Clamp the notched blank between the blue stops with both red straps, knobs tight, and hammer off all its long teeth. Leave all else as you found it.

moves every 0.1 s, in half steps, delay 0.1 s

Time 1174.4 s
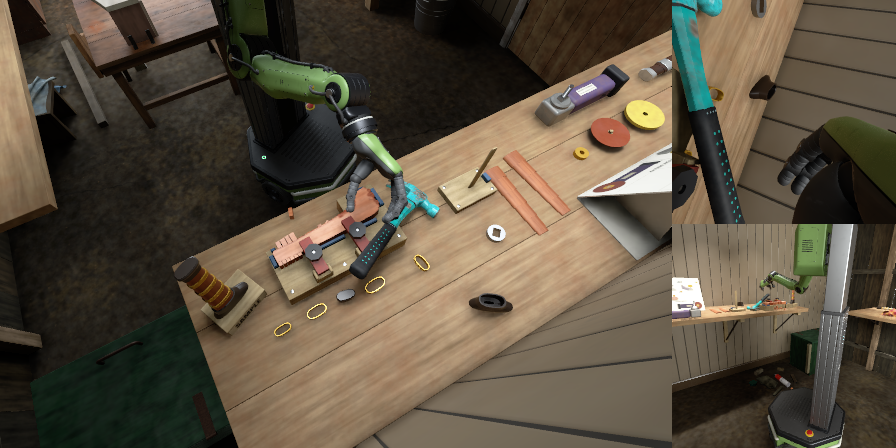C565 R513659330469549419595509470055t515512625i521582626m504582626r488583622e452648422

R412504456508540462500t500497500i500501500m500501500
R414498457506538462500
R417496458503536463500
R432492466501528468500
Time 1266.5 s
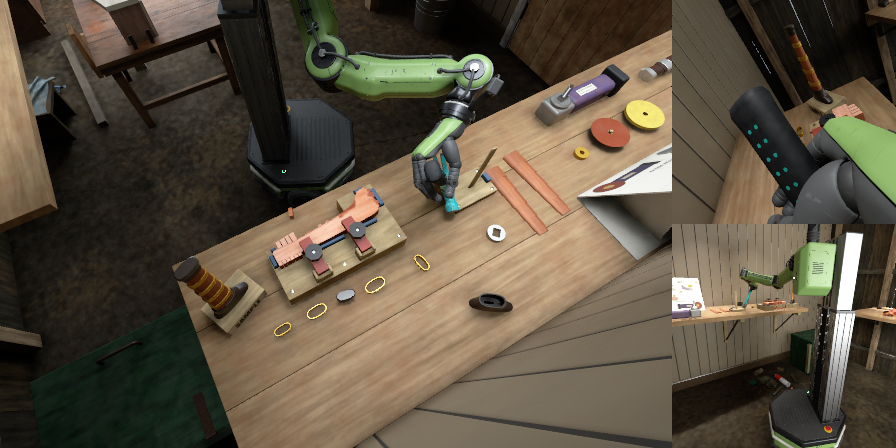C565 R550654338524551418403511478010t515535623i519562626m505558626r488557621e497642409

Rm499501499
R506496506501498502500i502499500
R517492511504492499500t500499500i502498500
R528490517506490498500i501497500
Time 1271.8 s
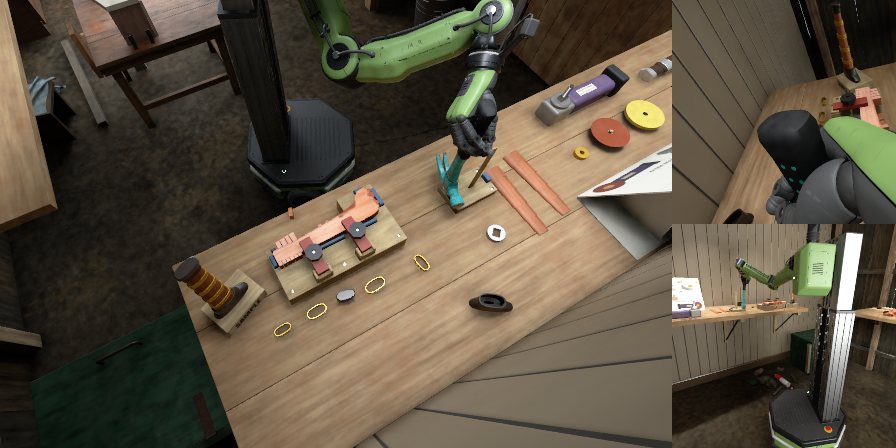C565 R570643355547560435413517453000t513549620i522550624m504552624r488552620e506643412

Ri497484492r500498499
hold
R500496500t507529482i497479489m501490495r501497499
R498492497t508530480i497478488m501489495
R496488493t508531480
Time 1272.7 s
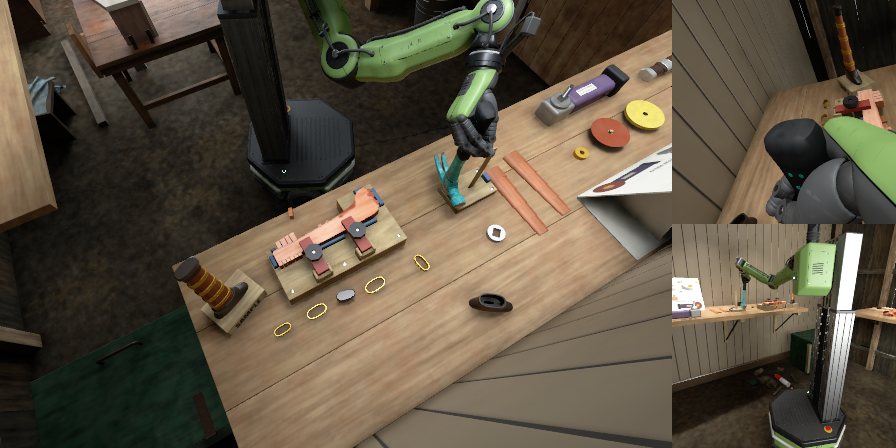C565 R570641353547560435413517453000t514549620i522549625m507552625r489550620e506642411

R499498503500500500500i497477487
hold
hold
Rt503517491i498488494m498493496r499500500
Rt501500500i501500500m500499500r500500501
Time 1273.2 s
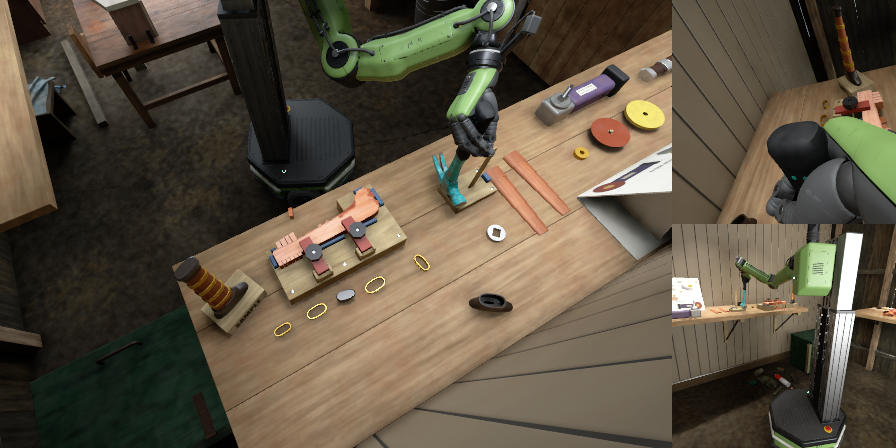C565 R569641353547559435413517453000t514549620i521549625m507552625r488550619e506642411

Rt501499500i501501500m501501500r500502500
R500500500500500500500t501498500i501501499m501503500r500503500
Rt500497500i500502499m501504499r500504500
Rt500490502i500508500m501508500r500508501
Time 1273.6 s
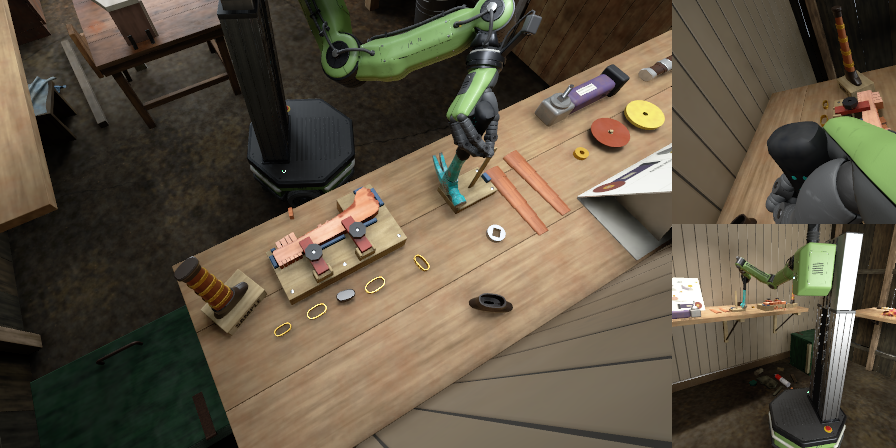C565 R569641353547559435413517453000t514548620i522553625m507555625r488553620e506642411

Rt500485503i500510500m500508500r500510501
Rt501487503i499508500m498506500r500508501
Rt501491502r500505501
Rm498501500
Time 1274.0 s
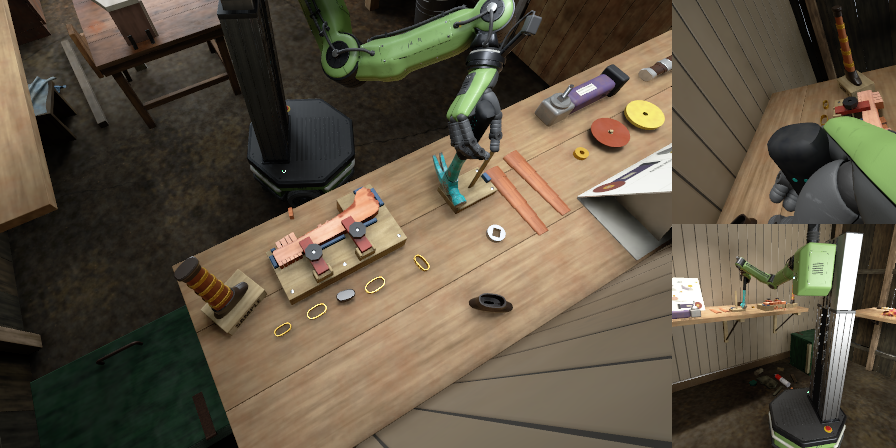C565 R569641353547559435413517453015t514533623i522563625m506563625r488563621e506642411

R501502502497498499500
R504506502494496499500t500498500
R507508503490494499500
R508508502490492499500
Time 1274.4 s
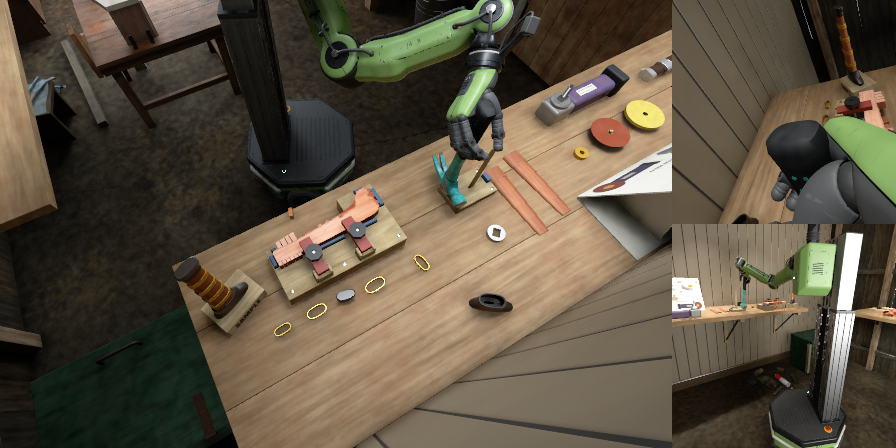C565 R570641354548558434414516452018t515530624i522564625m505564625r488564622e505642411

R508510502490492499500
R509510503492492498500
R508510504492492498500
R508510504493492500500
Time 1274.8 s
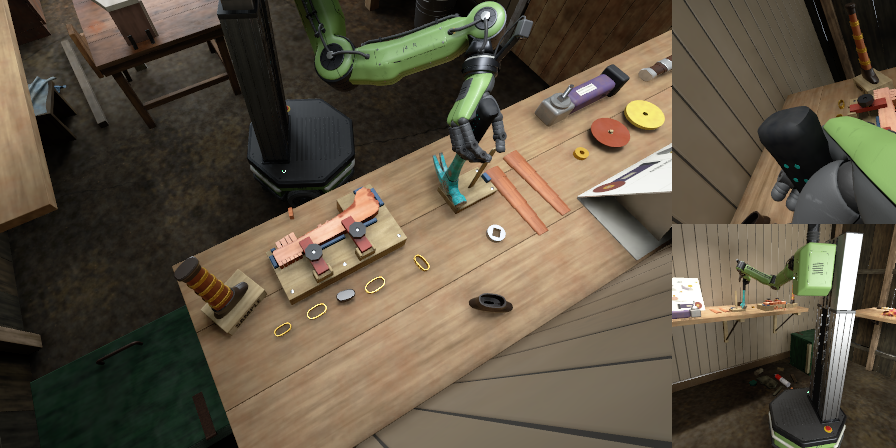C565 R572643354552552433417513446020t515529624i522564625m505564625r488564622e501643410

R507510503493492500500
R507510503493492500500
R507508503494494499500
hold
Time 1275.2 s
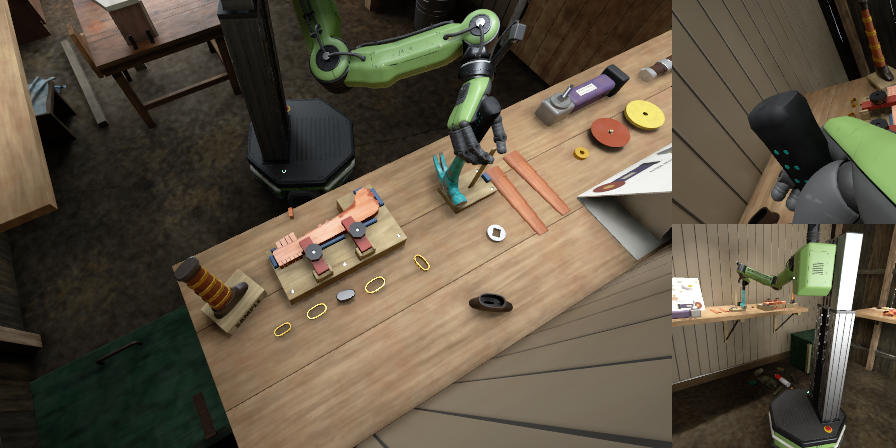C565 R573645355555549433420510441020t515529624i522564625m505564625r488564622e499644410

hold
hold
R501500504496498498500
R499500510492496498500
R500498514491494497500
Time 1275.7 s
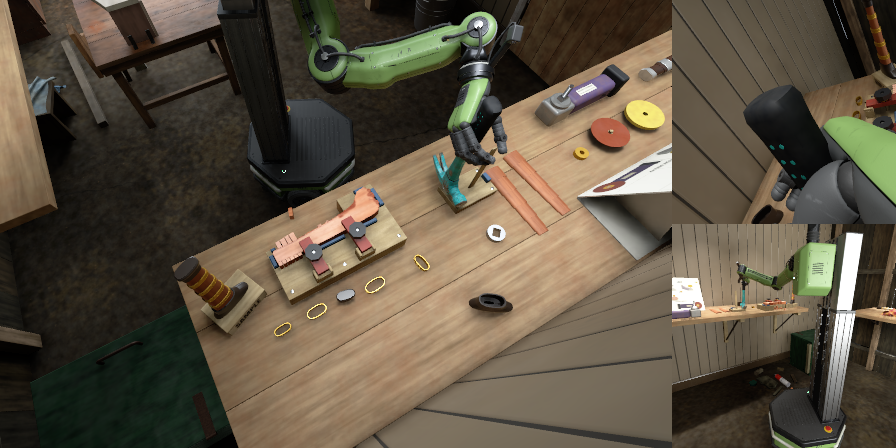C565 R574646355558546433421509439020t515529624i522564625m505564625r488564622e497644409

R501498516491494497500
R502500513491494497500
R502500513491492497500
R502500513492492498500
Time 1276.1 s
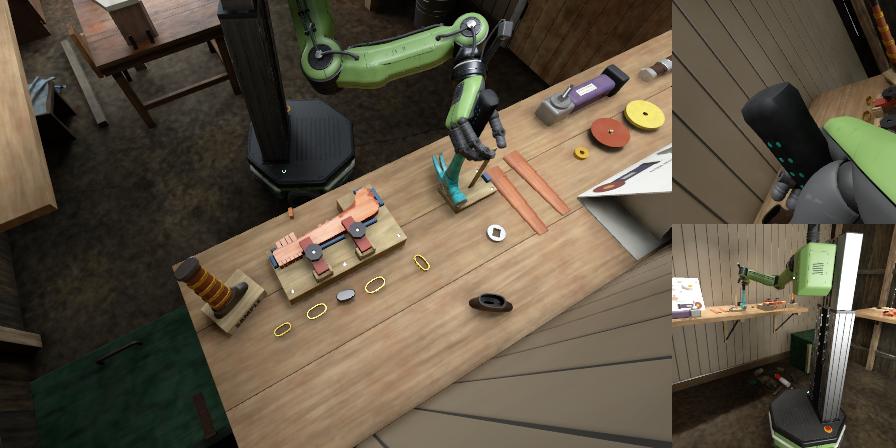C565 R574645358562540432424507435020t515529624i522564625m505564625r488564622e493642408

R502500513492492498500
R502500513493492497500
R502500513493494497500
R501500509496496498500
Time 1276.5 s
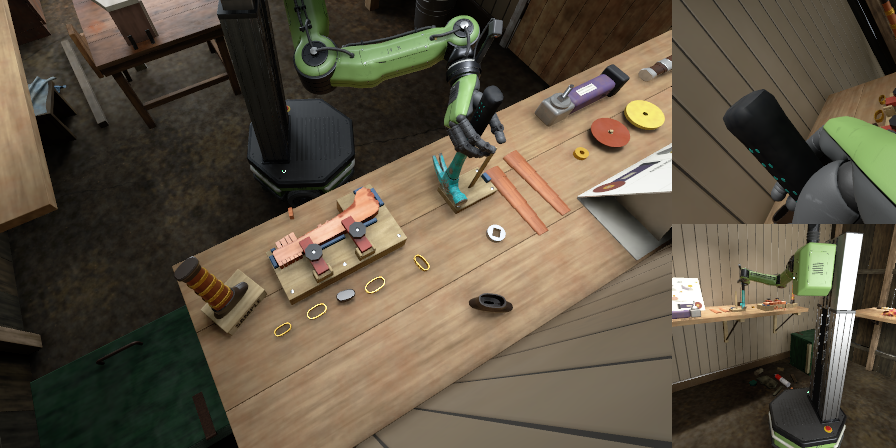C565 R575645361566535434428504431020t515529624i522564625m505564625r488564622e490639406

R501500504
hold
hold
Rt500491500i499510500m499510500r499510500
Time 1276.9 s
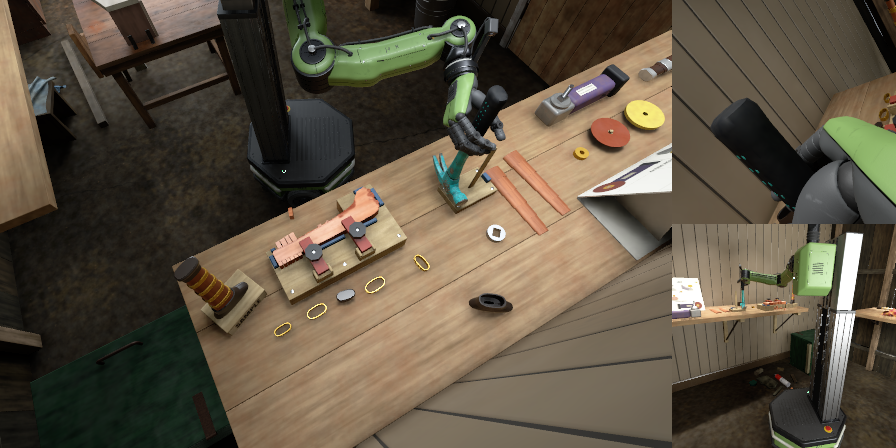C565 R575645362567534434429504430020t515529624i522564625m505564625r488564622e490639406

Rt500483500i499518500m499518500r500516500
Rt500484500i500516500r500513500
Rm500509500r500510500
Rr500505500
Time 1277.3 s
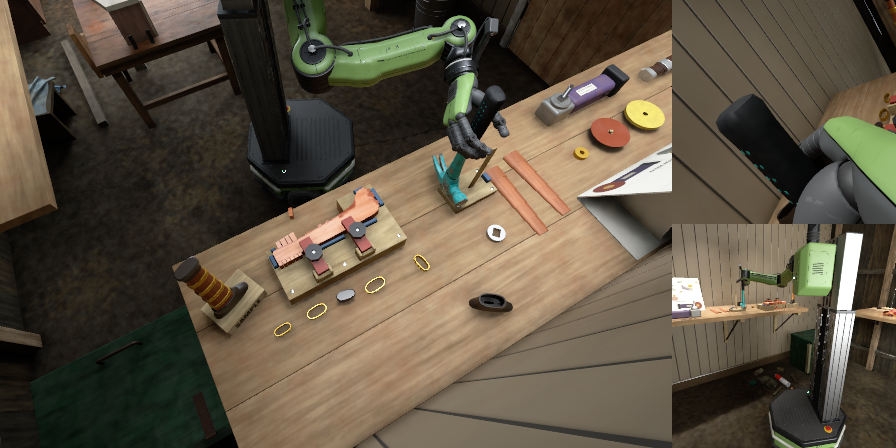C565 R575645362567534434429504430052t515513624i521580625m504581625r488579622e490639406

hold
hold
hold
R498490501
